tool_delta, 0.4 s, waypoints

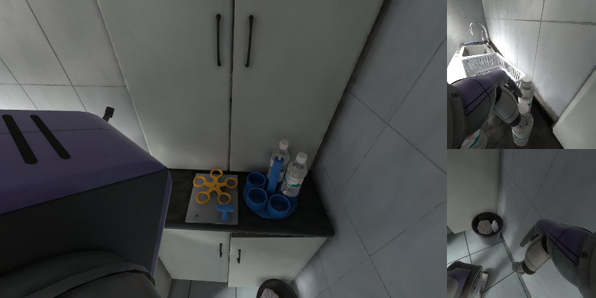R 248 840 -143, -28 96 5, 80 20 57, 25, tips 15 19 125, 15 75 126, 7 44 74, -10 40 66. L -386 397 480, 14 83 55, 97 0 -25, 29, tips 16 -16 124, 15 -77 126, 6 -44 74, -10 -40 66. Base. Head 40 40. Camera 1445, 0 64 77, 100 0 0

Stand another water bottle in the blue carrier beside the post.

R500500500t500500500i500500500m500500500r500500499 L487497519500500500490t500495500i500509500m500500499r500500500 B500500500
